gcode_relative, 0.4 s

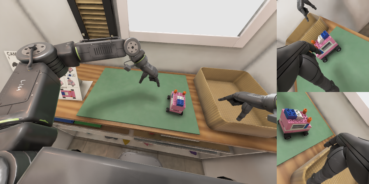R 378 -348 181, 0 0 -100, 92 39 1, 60, tips 13 -11 103, 13 87 105, 6 37 63, -8 34 55, -18 33 50. L 472 2 183, 0 0 -100, 12 99 0, 61, tips 13 11 103, 13 -89 104, 5 -37 62, -8 -34 56, -18 -33 50. Base. Head 8 51. Camera 128 10 537, 62 9 -78, 15 -99 0

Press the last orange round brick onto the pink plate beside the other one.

M2
